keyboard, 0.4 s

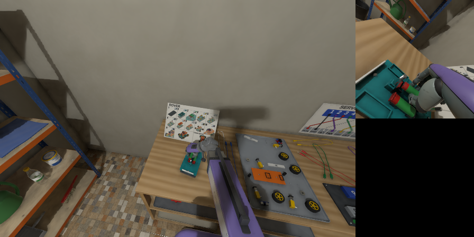R 95 814 532, 5 99 10, -92 1 39, 12, tips 13 35 121, 23 62 122, 4 62 123, -8 29 64, -17 31 56. Base. Camera 1680, 0 65 76, 100 0 0

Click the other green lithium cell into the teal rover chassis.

> a1 f6 s3 k1 j1 x12
